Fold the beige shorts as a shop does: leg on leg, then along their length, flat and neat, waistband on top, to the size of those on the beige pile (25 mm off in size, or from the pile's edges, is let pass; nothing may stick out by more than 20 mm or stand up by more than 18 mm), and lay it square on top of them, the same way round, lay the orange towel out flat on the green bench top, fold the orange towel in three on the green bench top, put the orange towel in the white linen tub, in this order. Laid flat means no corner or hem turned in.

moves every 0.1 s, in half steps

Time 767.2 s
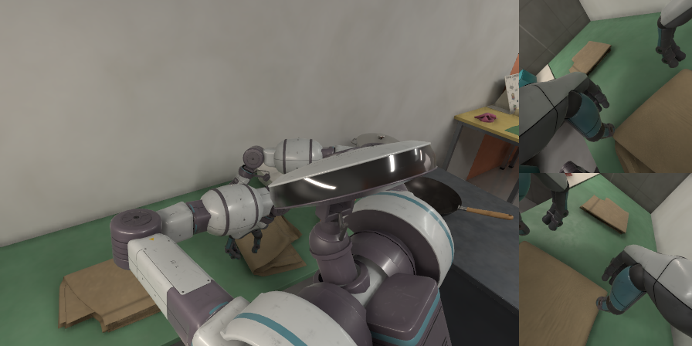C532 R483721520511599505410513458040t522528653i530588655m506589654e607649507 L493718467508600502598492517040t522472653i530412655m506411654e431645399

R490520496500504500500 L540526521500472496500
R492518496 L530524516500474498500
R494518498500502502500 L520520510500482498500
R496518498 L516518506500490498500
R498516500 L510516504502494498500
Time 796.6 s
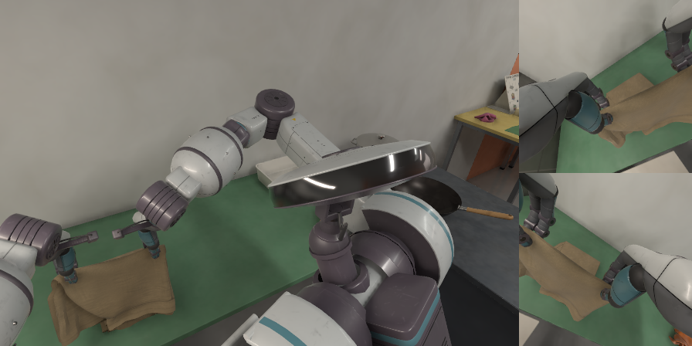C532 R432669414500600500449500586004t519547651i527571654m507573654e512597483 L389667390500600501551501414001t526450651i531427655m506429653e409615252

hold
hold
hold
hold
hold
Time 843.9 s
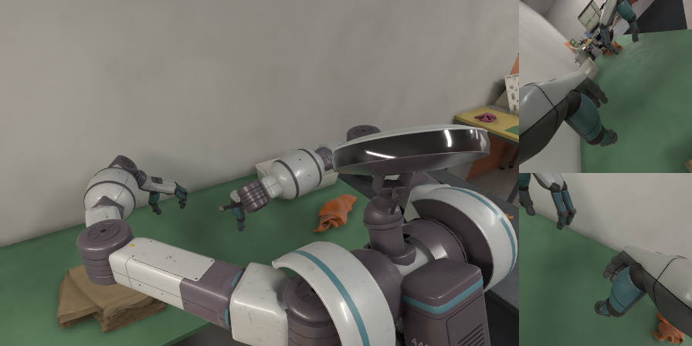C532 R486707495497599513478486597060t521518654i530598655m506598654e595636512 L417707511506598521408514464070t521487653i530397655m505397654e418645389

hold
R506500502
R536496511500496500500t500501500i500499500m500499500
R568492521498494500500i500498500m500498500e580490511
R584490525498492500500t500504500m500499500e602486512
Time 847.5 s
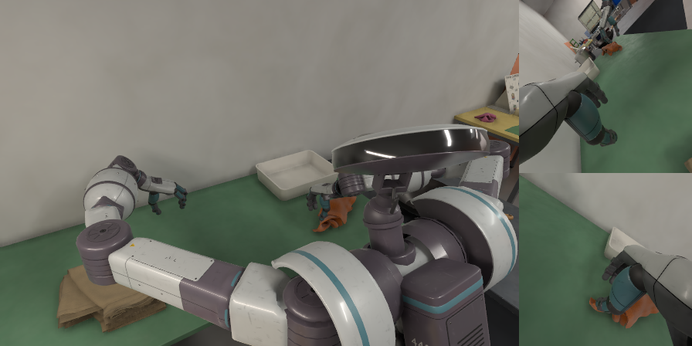C532 R565715519497600506456493590045t522526653i530591655m506591654e691636489 L417707511506598521408514464070t521487653i530397655m505397654e418645389

R518548500494500496500t500501500i500498500
R520556500492500496500t500503500
R514550500494500498500t500507499i500496499m500499500
R510546500t500501500i500499500m500501500
R506542500498500500500m500499500e494506504
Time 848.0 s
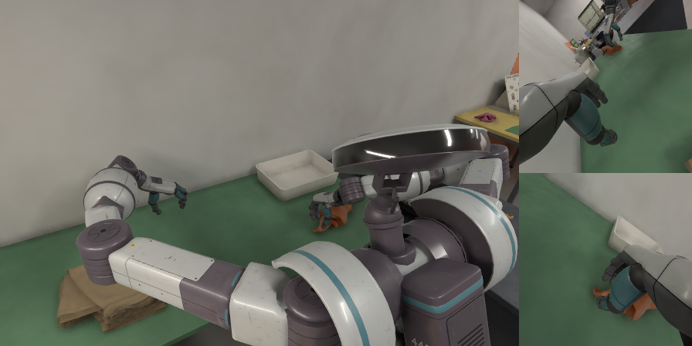C532 R569728519499600502456498590038t522530653i530587654m506590654e692639489 L417707511506598521408514464070t521487653i530397655m505397654e418645389

R504538500m500498500
R502532502498500498500m500499500
R502526502m500499500
R500518500
hold
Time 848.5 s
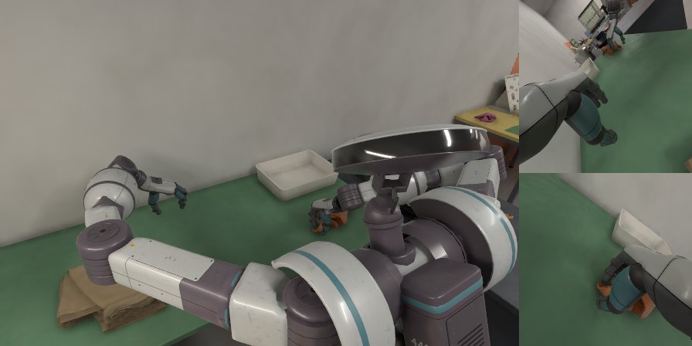C532 R570736519500600500456500590040t522528653i530588655m506589654e690641490 L417707511506598521408514464070t521487653i530397655m505397654e418645389

R500502500
hold
Rt500503500i500496500m500497500
Ri500498499m500499500
Rt501513497i500492498m500497499
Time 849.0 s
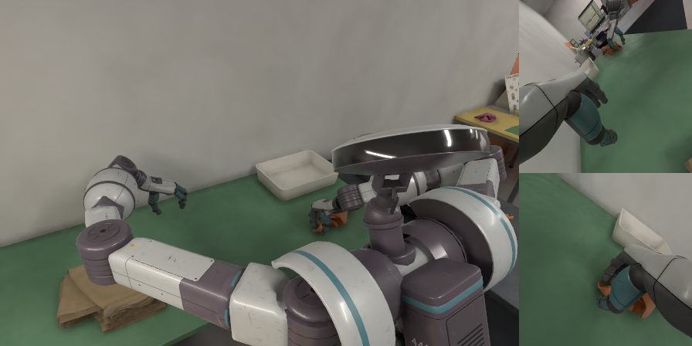C532 R570736519500600500456500590036t522530653i529586654m506587654e690641490 L417707511506598521408514464070t521487653i530397655m505397654e418645389

Rt500501500i500499500m500499500
R500500498t500502500i500498501m500496500
Rt499498501i500499501m500497501
Rm500496501
Rt500505499i500496499m500499500
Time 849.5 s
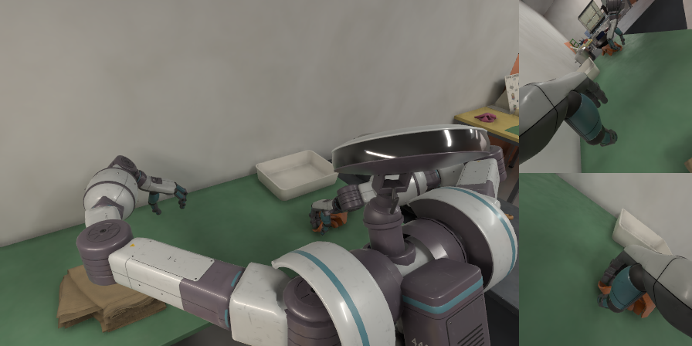C532 R570736519500600500456500590028t521534653i529582654m506583655e690641490 L417707511506598521408514464070t521487653i530397655m505397654e418645389

Rt500500501i500499500m500499500
Rt500504499i500498499m500498499
Rt501510498i500493499m500495499
Rt500501500i500499500m500497500
Rt500502500m500499500
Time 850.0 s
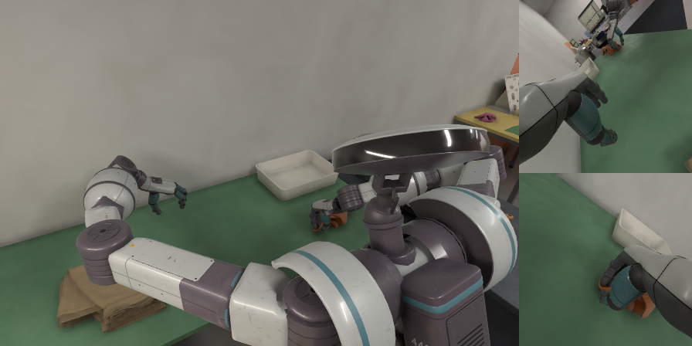C532 R570736519500600500456500590017t522540652i529577654m506579654e690641490 L417707511506598521408514464070t521487653i530397655m505397654e418645389

Rt501511497i500494498m500496499
Rt500498500i500501500m500501500
Rt500506498i500495499m500497499
Rt499493503i500505502m500501501
Rt499497502i500500502m500498501
Rt500504500i500498500m500498500
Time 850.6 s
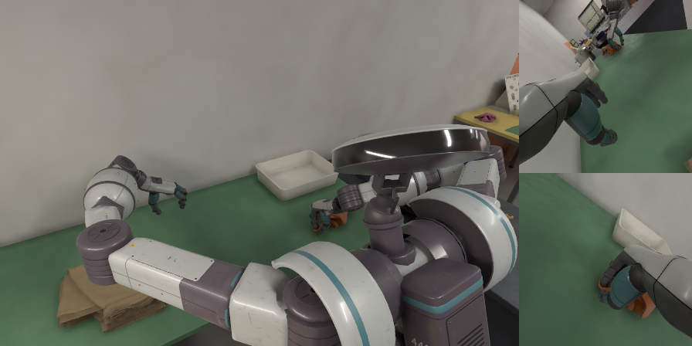C532 R570736519500600500456500590014t522542652i529576654m506578654e690641490 L417707511506598521408514464070t521487653i530397655m505397654e418645389

Rt500499500i501500500m500500501
R502500498t500501500i500498500m500497500
Rt500504499i500497499m500499499
Rt501515496i500489497m500495498
Rt503525491i500484494m500492497
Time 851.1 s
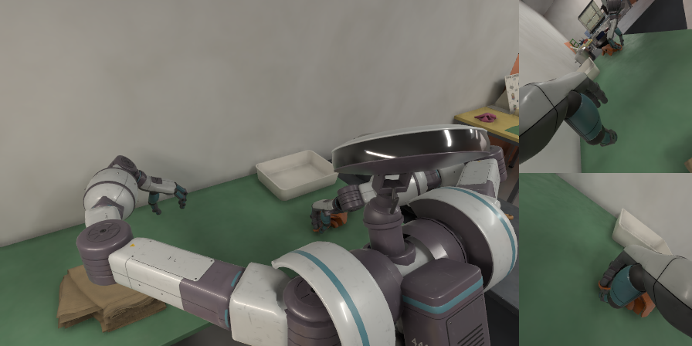C532 R570736518500600500456500590009t522545652i530573654m506575654e690641490 L417707511506598521408514464070t521487653i530397655m505397654e418645389

Rt500495501i500504501m500502501
Rt500503499i500499500m500499500
Rt501511496i499493498m500497499
Rt501514495i500491497
Rt502521492i499486495m500493497
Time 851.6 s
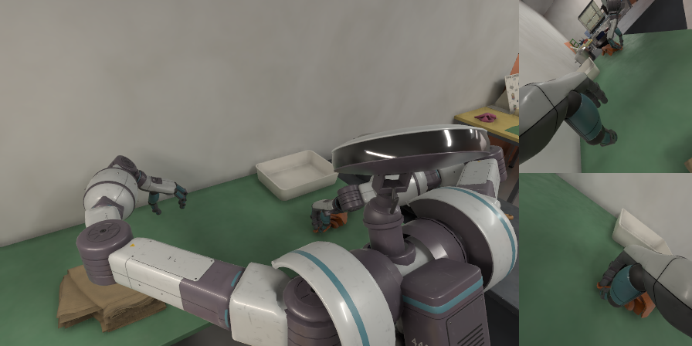C532 R570736518500600500456500590001t522550651i530571653m506572653e690641490 L417707511506598521408514464070t521487653i530397655m505397654e418645389

Rt503523490i500485494m500493497
Rt503525490i499484494m501492497
R500500498t503525489i500483493
Ri499482493
Rt503526489m500492497
hold
Ri499481492
Rt503527488m500492497
R500492500i500480492
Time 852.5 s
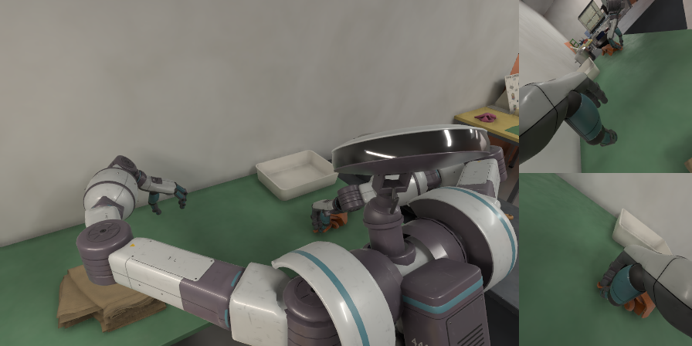C532 R570736518500600500456500590000t522550652i529571654m506570653e690641490 L417707511506598521408514464070t521487653i530397655m505397654e418645389

R500480500
R498468502502500502500
R498460504504500502500i499480492m501492496
R496456506
R496452506502500502500
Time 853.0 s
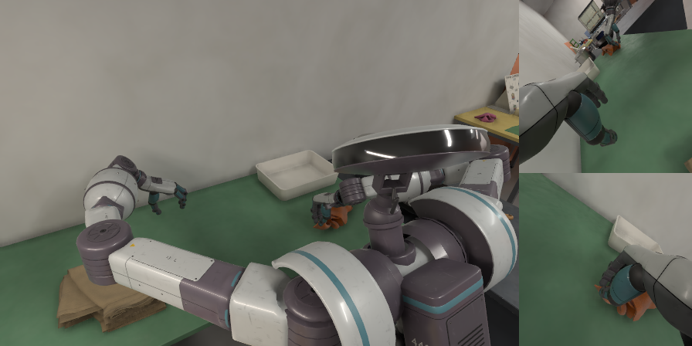C532 R569728519499600502456498590000t523550652i531571654m506570653e692639489 L417706511506598521408514464070t521487653i530397655m505397654e418645389

R494450506504500502500e506482496
R490442508510498504500e510484494
R484434508512498506500e506484496
R480430508512498506500e504486498
R476422512512498506500e498480502
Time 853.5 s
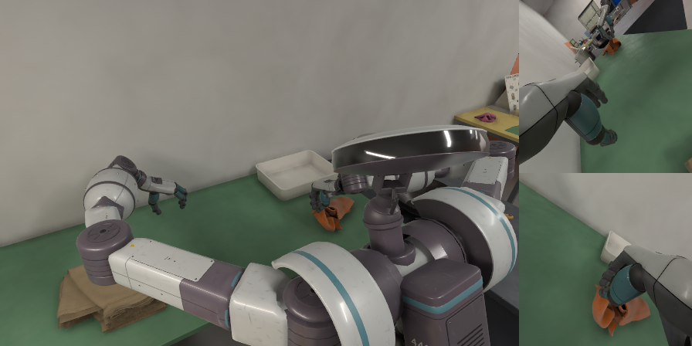C532 R566712521495599510455489589000t523550652i531571654m506570653e694635487 L417707511506598521408514464070t521487653i530397655m505397654e418645389

R472418512514498506500
R466416511514496506500
R464412513512496506500
R464414513512498506500
R462416513514498508500e482474514
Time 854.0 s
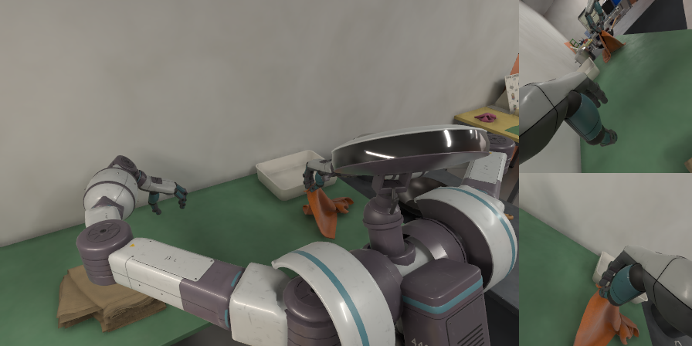C532 R556687525488597522454475585000t523550652i531571654m506570653e691631490 L417707511506598521408514464070t521487653i530397655m505397654e418645389

R462418511514498506500
R464422511514498506500
R466430509512498506500
R468432511512498508500
R468432509512498508500e478476514
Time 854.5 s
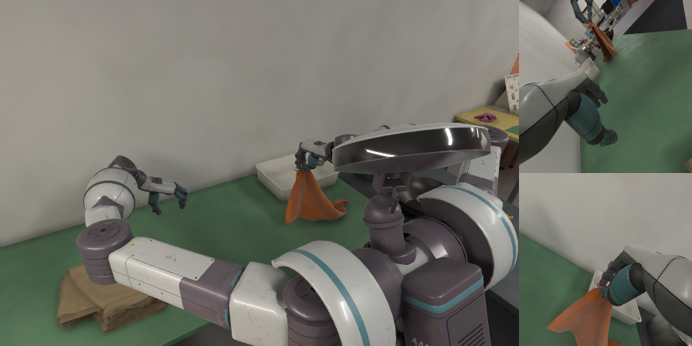C532 R547669529482593532455464581000t523550652i531571654m506570653e685625493 L417707511506598521408514464070t521487653i530397655m505397654e418645389

R468434507512498506500i498479491
R466436507512500506500
R466436507512500506500
R468440509512498506500m500491496
R466440509512498508500e476480512
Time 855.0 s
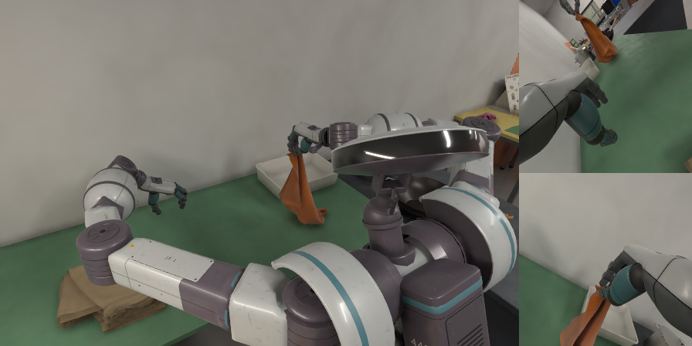C532 R537651532476588542456452576000t523551652i530571654m506570653e679620497 L417707511506598521408514464070t521487653i530397655m505397654e418645389

R466440507512500508500e476474512
R466442505512500506500
R466444505512500506500
R462440507514498508500
R464446505512498506500
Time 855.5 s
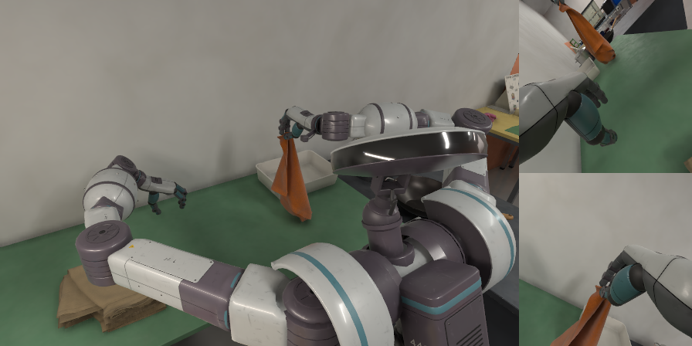C532 R528635534470581550459441570000t522551652i530571654m506569653e671615500 L417707511506598521408514464070t521487653i530397655m505397654e418646389

R464450505512498506500e470480512
R464448505512500508500e470480512
R464450505512498508500e466482509
R464456505512498506500e468484509
R462454505514498506500
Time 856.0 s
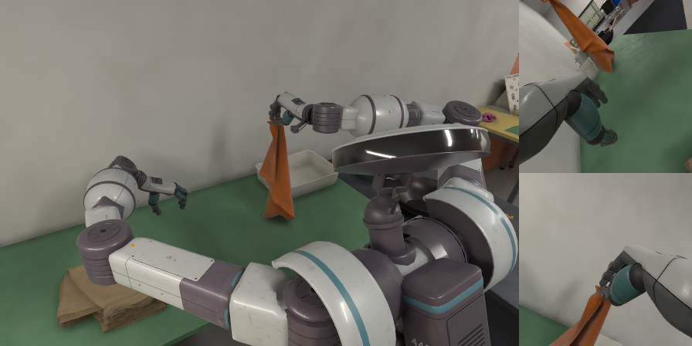C532 R519623536466575557462433564000t522551652i530571654m506569653e663610503 L417707511506598521408514464070t521487653i530397655m505397654e418645389

R470462504510500506500
hold
R498496500502500502500
hold
hold
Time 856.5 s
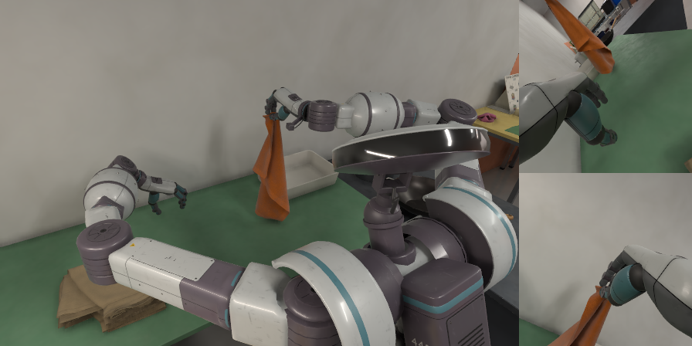C532 R515618536464571561464429561000t522551652i530571654m506569653e659609505 L417706511506598521408514464070t521487653i530397655m505397654e418645389

hold
hold
hold
hold
hold
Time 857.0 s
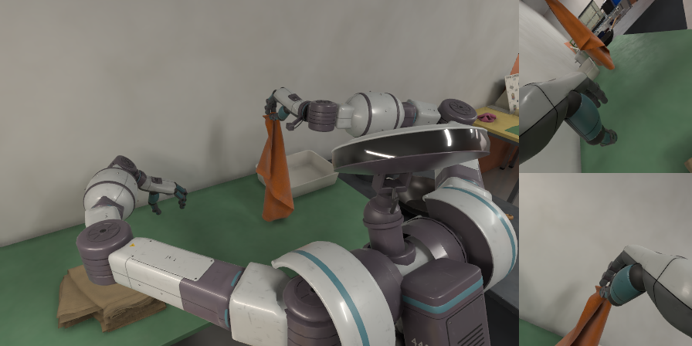C532 R515618536463571561464429561000t522551652i530571654m506569653e659609505 L417707511506598521408514464070t521487653i530397655m505397654e418645389

hold
hold
hold
hold
hold
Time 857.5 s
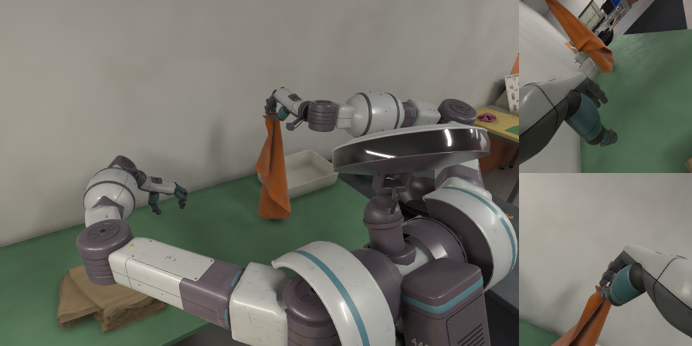C532 R515618536463571561464429561000t522551652i530571654m506569653e659609505 L417707511506598521408514464070t521487653i530397655m505397654e418645389

hold
hold
hold
hold
hold
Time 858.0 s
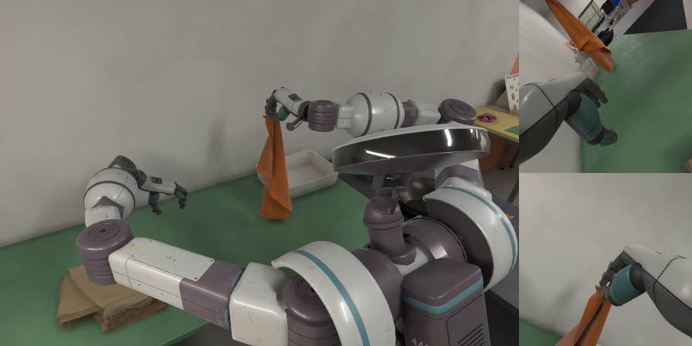C532 R515618536463571561464429561000t522551652i530571654m506569653e659609505 L417707511506598521408514464070t521487653i530397655m505397654e418645389

hold
hold
hold
hold
hold
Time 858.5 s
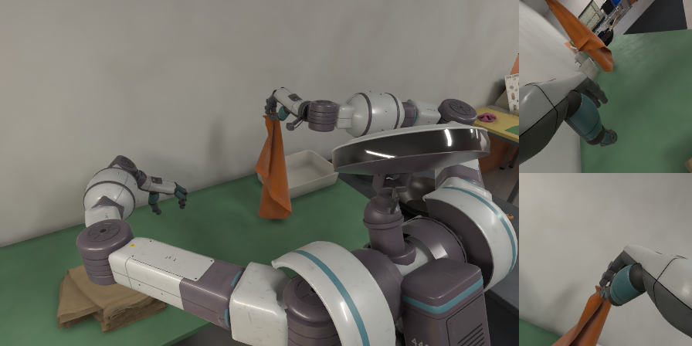C532 R515618536463571561464429561000t522551652i530571654m506569653e659609505 L417707511506598521408514464070t521487653i530397655m505397654e418645389

hold
hold
hold
hold
hold
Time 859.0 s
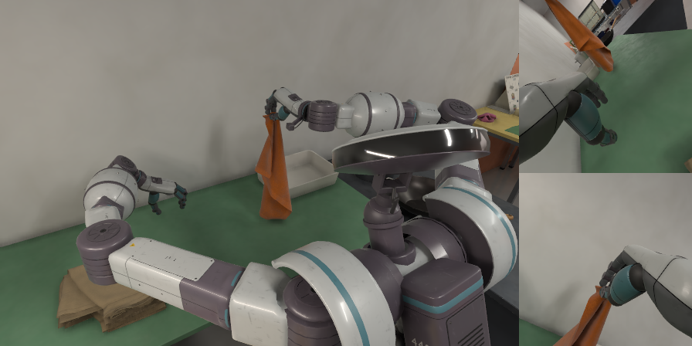C532 R515618536463571561464429561000t522551652i530571654m506569653e659609505 L417707511506598521408514464070t521487653i530397655m505397654e418645389

hold
hold
hold
hold
hold
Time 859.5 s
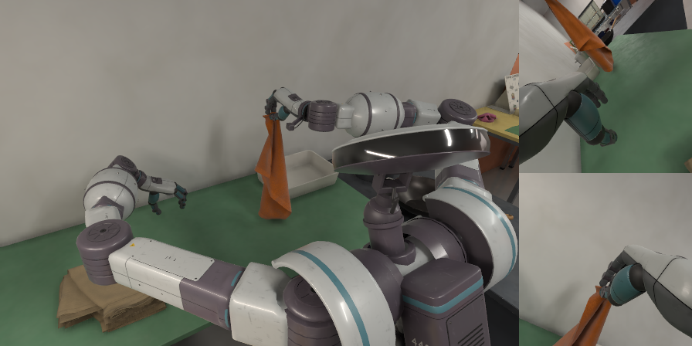C532 R515618536463571561464429561000t522551652i530571654m506569653e659609505 L417707511506598521408514464070t521487653i530397655m505397654e418645389

hold
hold
hold
hold
hold
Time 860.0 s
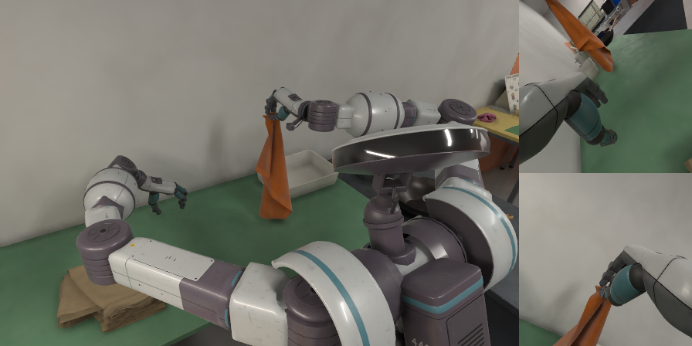C532 R515618536463571561464429561000t522551652i530571654m506569653e659609505 L417707511506598521408514464070t521487653i530397655m505397654e418645389

hold
hold
hold
hold
hold
R500498500498500500500 L500498500500498500500
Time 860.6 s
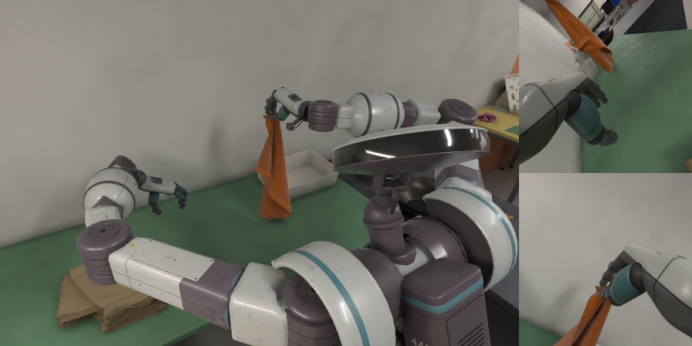C532 R515618536463571561464429561000t522551652i530571654m506569653e659609505 L417707511506598521408514464070t521487653i530397655m505397654e418645389

R498494504492494504500 L506490500496490494500
R498488506486488510500 L510482500494482488500
R498486508482486514500 L514478500492478486500
R498486510480486514500 L516478500492478486500t500499500m500501500
R496488510480484514500 L514476500494478486500
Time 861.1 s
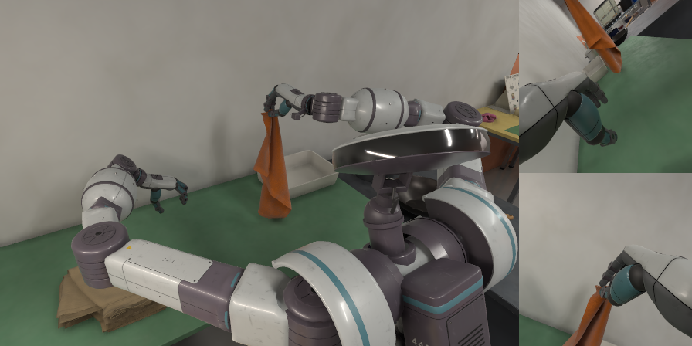C532 R514616537454574550464433565000t522550652i530571654m506569653e663611503 L419703511511598518414519452070t521487653i530397655m505397654e417644386

R494490508480484514500 L512478498494476484500
R494488508482484514500e520502490 L512478498492476484500
R494488508482484512500t503528488e518502492 L512480500492478484500i500501500e492490476
R496488508480486512500e516506494 L512478498494478486500t500497500i500502500m500501500
R496488508480486514500e512510496 L512474500494476486500t500499500i500501500
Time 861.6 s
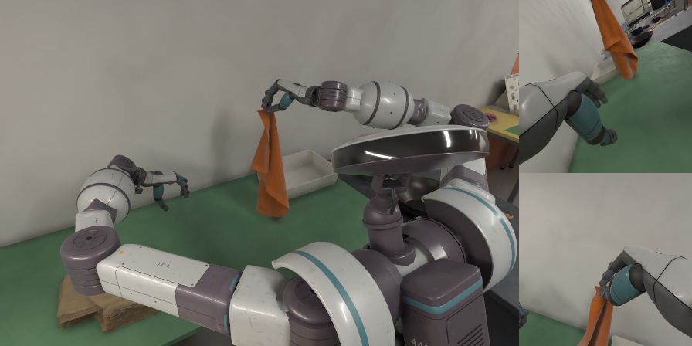C532 R512613539439575527461442572000t522551652i530571654m506569653e668612501 L423696511522596515431526432068t521486653i530398655m505398655e414642380

R494492508480484514500e510508496 L516480498492476486500
R494490510482484514500 L512480498492478484500
R494490508482486514500 L512478500494478484500
R494492510480486514500 L512478500494478486500
R494492508480486514500 L514478500494476486500
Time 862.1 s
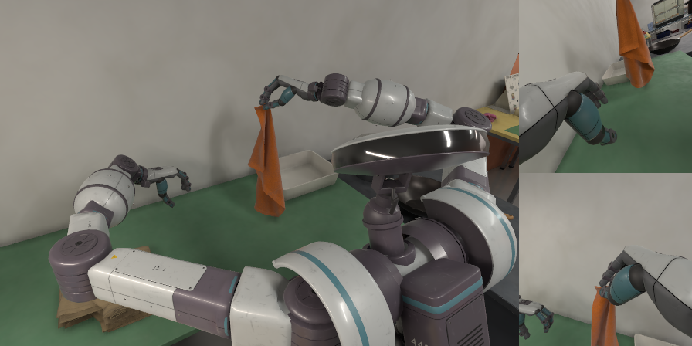C532 R509610540428569505458450576000t522551652i530571654m506569653e670614501 L428691510532594514451529418066t521485654i530398655m505399655e412640374

R494492508480484514500 L514478500494476486500
R492494508480484512500 L512480498492478486500t500499500i500501500
R492494510482486512500 L512480498492478486500e494480478
R492494508480490514500 L514480500492476484500e494478478
R492496508480492516500 L514478498494476484500i500501500m500501500e494478478
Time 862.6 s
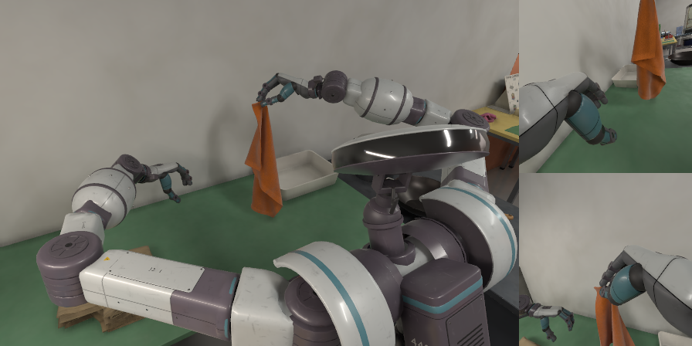C532 R507608541421559484453459578000t522551652i530570654m506569653e670616501 L432685511541590516474528408065t521485653i530399655m505399655e410636368

R492498506480494516500 L514480498494478486500t500497500i500502500
R492496506480494516500 L512478498494478486500t500499500i500501500
R492498506478494516500 L514482498492476486500
R490496508478494518500 L512482498492476486500
R490498506478494516500 L514478500492478486500m500501500
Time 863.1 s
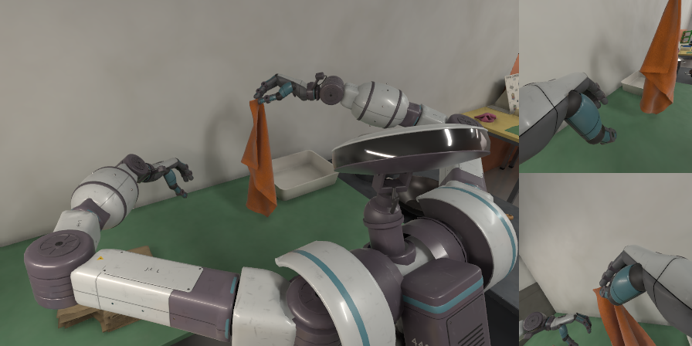C532 R504606542415543470454468583000t522551652i530570654m506569653e668621503 L435679510549585520498524403063t521483654i530400655m505399655e409630362

R490498504480492516500 L514480498492478486500
R490498504480492516500 L514480498494476486500
R490500504478494516500 L514480498494476486500e500460484
R490498506478494516500e486534508 L514478498492478486500i500501500m500501500e502452490
R490498504480494518500e484538508 L514478498492478486500e504448494
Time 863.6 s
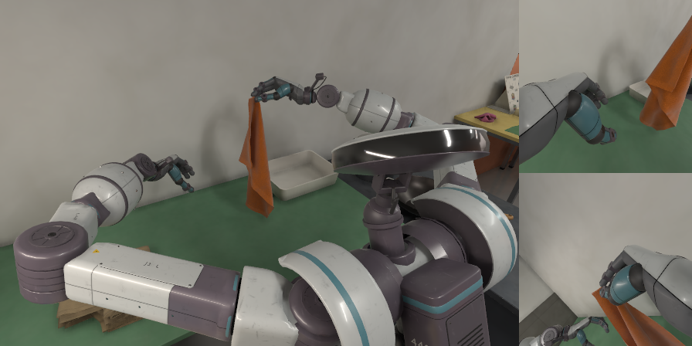C532 R502606543413526459453477585000t522551652i530570654m506569653e664630505 L439675510555580525519518403063t521483654i530400655m505400655e409621359

R488498504480494518500 L514480500492476486500
R488502504478494516500 L514482498492476486500t500499500i500501500
R488502504478492516500 L514482498492478486500
R488500504480492516500 L514480498492478486500
R486500502480494516500 L516480500492478486500e514444500
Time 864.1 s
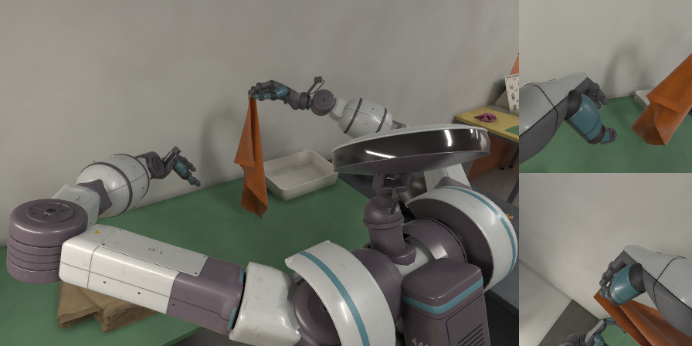C532 R499604544414503450450487586000t522551652i530570654m506569653e659643507 L443669510560573533542506409061t521483654i530401655m505401655e412606358

R488500502480494516500 L514480500492478488500e514450502
R494502502486496510500 L508488498494486494500
L504492500498494498500
hold
hold
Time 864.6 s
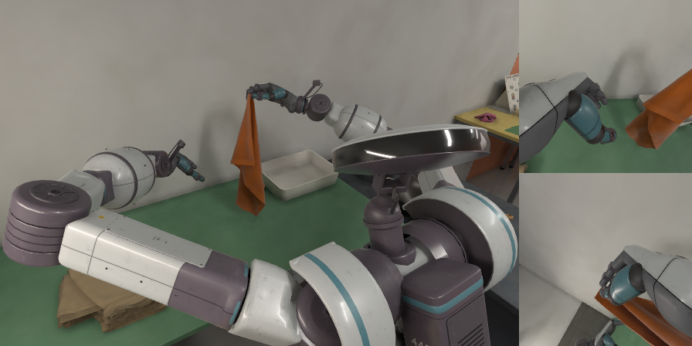C532 R497604544415492448448491585000t522551652i530570654m506569653e655650507 L446666510561571537552500414061t521483654i530401655m505401655e414598358

hold
hold
hold
hold
hold
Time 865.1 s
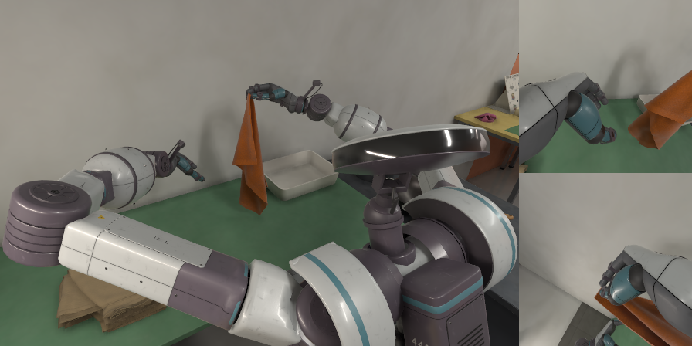C532 R497604544415492448449491585000t522551652i530570654m506569653e656649507 L446666510561571537552500414061t521483654i530401655m505401655e414598358

hold
hold
hold
hold
hold
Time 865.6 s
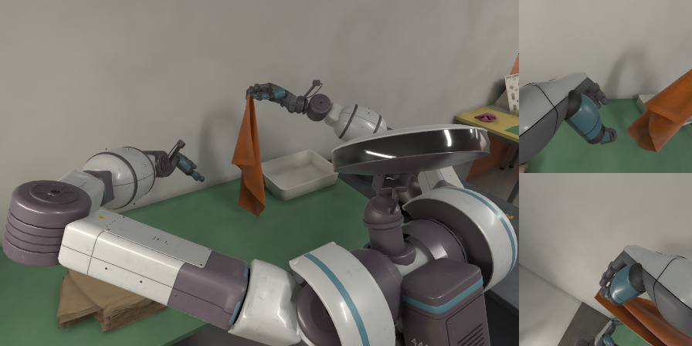C532 R497604544415492448449491585000t522551652i530570654m506569653e656649507 L445666510561571537552500414061t521483654i530401655m505401655e414598358

hold
hold
hold
hold
hold
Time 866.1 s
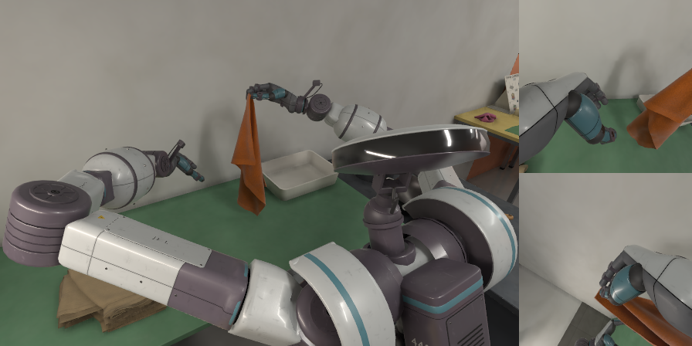C532 R497604544415492448449491585000t522551652i530570654m506569653e656649507 L445666510561571537552500414061t521483654i530401655m505401655e414598358

hold
hold
hold
hold
hold
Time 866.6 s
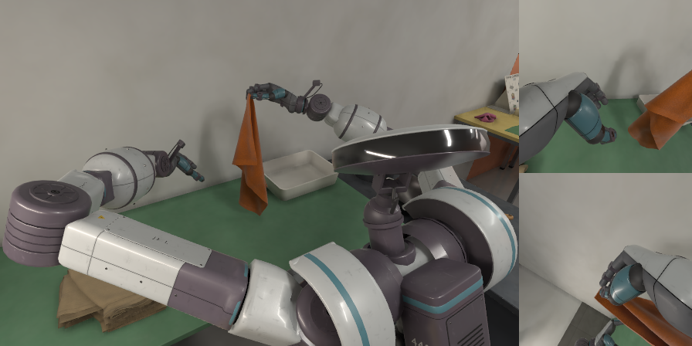C532 R497604544415492448449491585000t522551652i530570654m506569653e656649507 L445666510561571537552500414061t521483654i530401655m505401655e414598358

hold
hold
hold
hold
hold
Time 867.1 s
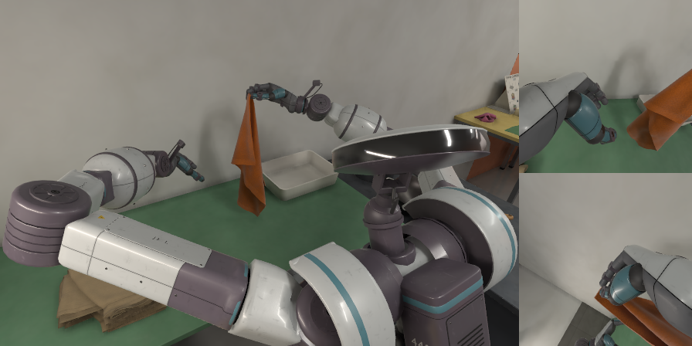C532 R497604544415492448449491585000t522551652i530570654m506569653e656649507 L445666510561571537552500414061t521483654i530401655m505401655e414598358

hold
hold
hold
hold
hold
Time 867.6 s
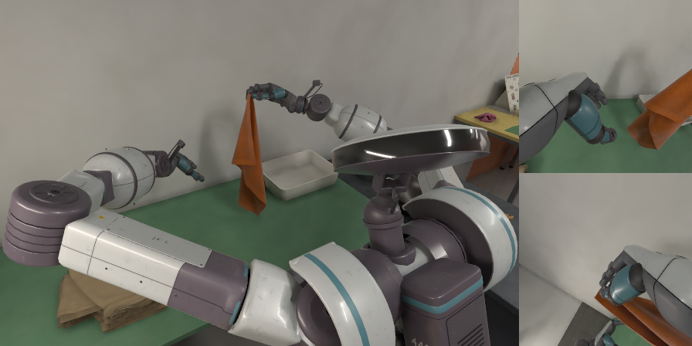C532 R497604544415492448449491585000t522551652i530570654m506569653e656649507 L445666510561571537552500414061t521483654i530401655m505401655e414598358

hold
hold
hold
hold
hold
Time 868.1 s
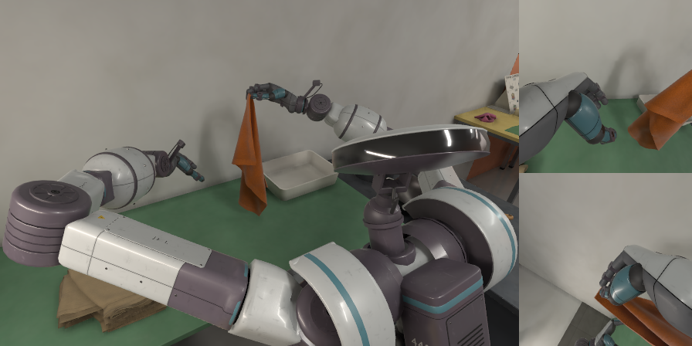C532 R497604544415492448449491585000t522551652i530570654m506569653e656649507 L445666510561571537552500414061t521483654i530401655m505401655e414598358

hold
hold
hold
hold
hold
hold
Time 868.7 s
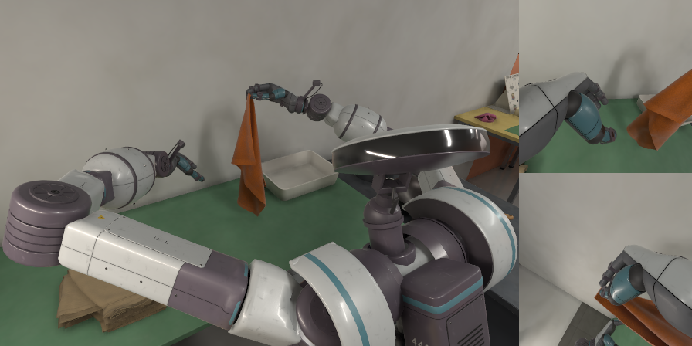C532 R497604544415492448449491585000t522551652i530570654m506569653e656649507 L445666510561571537552500414061t521483654i530401655m505401655e414598358

hold
hold
hold
hold
hold
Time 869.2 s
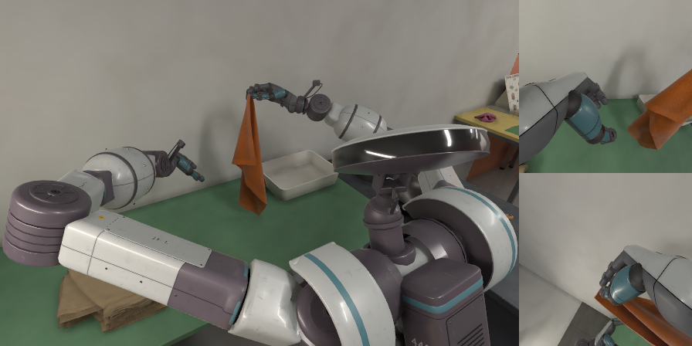C532 R497604544415492448449491585000t522551652i530570654m506569653e656649507 L445666510561571537552500414061t521483654i530401655m505401655e414598358

R494498500500502502500 L502500498502498502500m500501500
R490498500 L502496498504494504500e510470498
R488500498502502500500 L502494500506490504500e522444508
R488502500502504498500 L504494498508488504500e534422517
R486500500502504500500 L520498494t500499500i500501500
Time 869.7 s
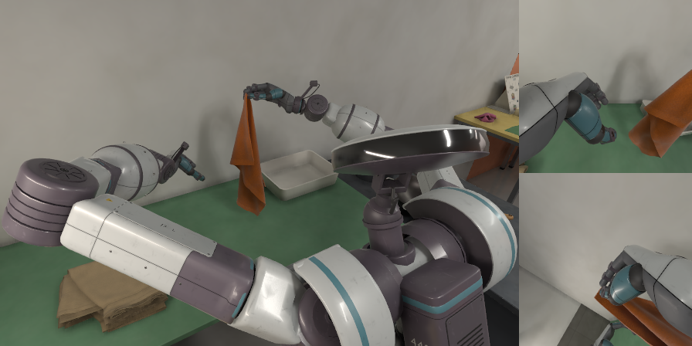C532 R494604544414492450451490586000t522551652i530570654m506569653e654648508 L446665510556571544557506418061t521483654i530401655m506402655e418588360

R484498502502504500500 L528502492504496502500e476552478
R478502500502504498500 L506494492508488506500t500500499e453614451
R472498500504506498500 L488484492512482508500t500499500m500501500e459612449
R472500498504506500500 L494482492514480508500e475586468
R476498500504508500500 L510484494514482508500i500501500
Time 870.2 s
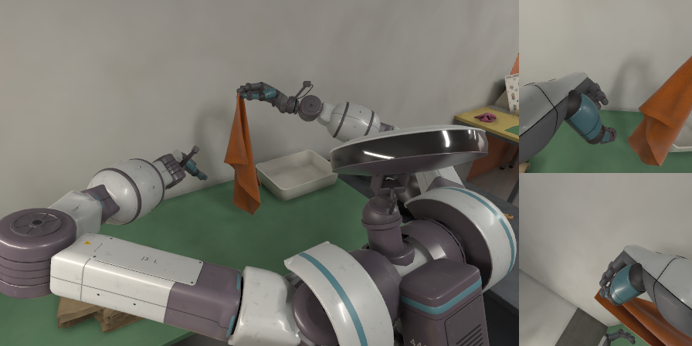C532 R489604544412494453454488588000t522551652i530570654m506569653e652643509 L447663509547570554565514425059t522482653i530402655m506402655e410607351

R478500504502508500500 L514486496514482508500
R476496504504508500500 L514486496516480508500t500499500m500501500
R468504501504508498500 L512490494516478508500
R466500499504508498500 L510490494516478510500t500496500i500503500m500501500
R466500499504508498500 L512488494516478510500t500500499i500501500
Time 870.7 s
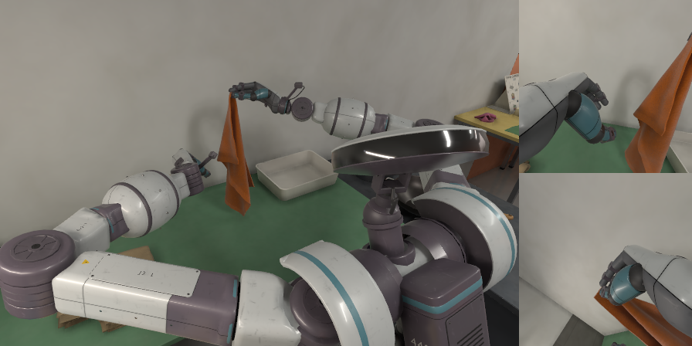C532 R480604545409495459460485591000t522551652i530570654m506569653e648628511 L450658508527564572577530444055t522479653i530404655m506404655e408620350

R468500501504508500500 L516488494516478510500t500499500
R470500504504510500500 L518488494516478510500i500500499m500501500e502516528
R468502503504510498500 L516490496516478510500i500501500e503510534
R468498503506510498500 L514490496516478510500
R466498501506508498500 L514488496514478510500m500501500
